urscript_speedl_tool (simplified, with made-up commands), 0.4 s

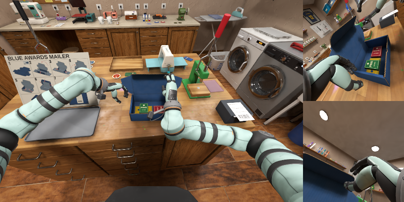R 58 313 407, -17 30 94, 25 -91 34, 30, tips 13 18 105, 18 61 105, 3 61 105. L -145 415 408, 20 98 -3, -60 10 -79, 30, tips 13 -18 105, 18 -61 105, 3 -61 105. Base. Head 0 42. Camera 540, 0 73 69, 100 0 0

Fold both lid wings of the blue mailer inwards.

right: speedl(in_tool([-0.099, 0.014, -0.006, 0.41, 0.24, 0.48]), a=5)
right: rq_move(160)
right: set_thumb([0.000, 0.000, 0.000])
right: set_index([0.000, 0.000, 0.000])
right: set_middle([0.000, 0.000, 0.000])
left: speedl(in_tool([-0.017, 0.006, -0.038, 0.09, 0.20, -0.66]), a=5)
left: rq_move(160)
left: set_thumb([0.000, 0.000, 0.000])
left: set_index([0.000, 0.000, 0.000])
left: set_middle([0.000, 0.000, 0.000])
set_base([0.000, 0.000, 0.000])
set_head([0.00, 0.00])
